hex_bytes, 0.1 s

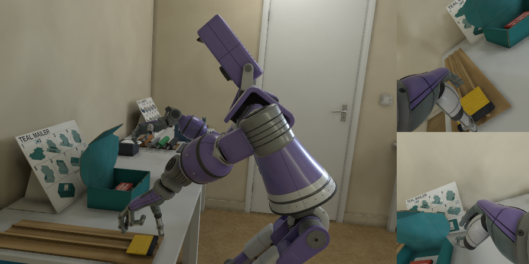R -259 345 1557, -27 57 -77, -94 0 33, 26, tips 15 26 124, 21 68 125, 4 68 125, -13 67 121. L -133 471 913, 0 100 0, 99 0 -13, 94, tips 15 7 124, 24 -102 126, 6 -101 125, -10 -40 66. Base. Camera 1314, 1 19 98, 100 -6 0

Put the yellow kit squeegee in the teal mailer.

800800800800800800B9B8008008008008008008008008008008008008047FB8268008008001017FE7D68018018198007FF81C7F6800800800800800800
